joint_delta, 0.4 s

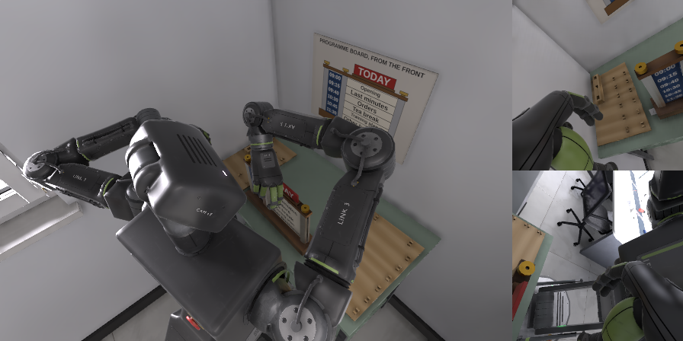R joints 112 -4 -96 88 -38 109 32, 276 48 332, -18 13 -98, -55 -84 -1, 60, tips 15 9 125, 24 84 126, 6 84 126, -10 40 66, -21 39 60. L joints 78 114 -65 141 85 -63 32, 302 383 302, 0 0 -100, -100 1 0, 60, tips 15 -9 124, 24 -84 126, 6 -84 125, -10 -40 66, -22 -39 59. Torso joints 428. Base. Camera -59 -276 939, 47 50 -73, 63 -77 -12

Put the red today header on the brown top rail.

R567469532630440534354501t500500500i500500500m500500500r500500500l500500500 L501499502500502498500501t500500500i500500500m500500500r500500500l500500499 B500500500
